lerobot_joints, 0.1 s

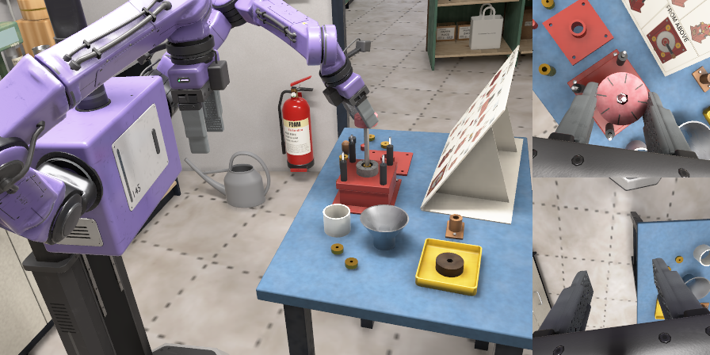R joints 154 45 71 109 95 129 -163, 340 -152 368, 0 0 -100, 0 100 0, 66. L joints 140 41 49 105 -57 -92 -62, 555 249 215, 38 27 -89, 60 -80 1, 50. Torso joints 666. Base. Camera 634 -855 710, -24 83 -50, 97 22 -11
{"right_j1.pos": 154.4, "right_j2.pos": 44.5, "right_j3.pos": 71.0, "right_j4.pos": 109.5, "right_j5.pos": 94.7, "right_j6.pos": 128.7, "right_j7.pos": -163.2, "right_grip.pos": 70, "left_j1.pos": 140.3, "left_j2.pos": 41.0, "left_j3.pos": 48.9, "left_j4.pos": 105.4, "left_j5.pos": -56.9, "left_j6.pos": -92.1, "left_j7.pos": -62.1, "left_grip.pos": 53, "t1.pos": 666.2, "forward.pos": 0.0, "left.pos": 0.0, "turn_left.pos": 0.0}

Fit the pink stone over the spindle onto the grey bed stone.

{"right_j1.pos": 154.4, "right_j2.pos": 44.5, "right_j3.pos": 71.0, "right_j4.pos": 109.4, "right_j5.pos": 94.7, "right_j6.pos": 128.6, "right_j7.pos": -163.2, "right_grip.pos": 70, "left_j1.pos": 139.0, "left_j2.pos": 41.2, "left_j3.pos": 48.3, "left_j4.pos": 106.3, "left_j5.pos": -59.1, "left_j6.pos": -90.5, "left_j7.pos": -61.4, "left_grip.pos": 42, "t1.pos": 666.3, "forward.pos": 0.0, "left.pos": 0.0, "turn_left.pos": 0.0}
